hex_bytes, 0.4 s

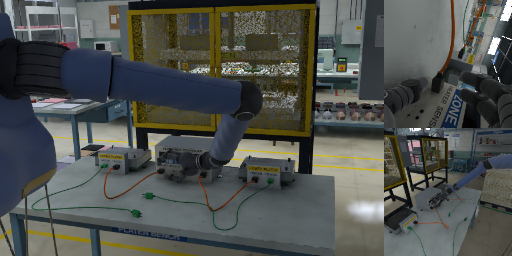R -137 629 1779, -82 29 49, -33 -94 0, 52, tips 0 -44 177, 15 30 177, -15 30 177. Base. Camera 700, -1 24 97, 100 3 0

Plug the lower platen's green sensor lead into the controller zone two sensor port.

8268807B7800800800A9E80082A8018007BD7FF8007B37FE800800800
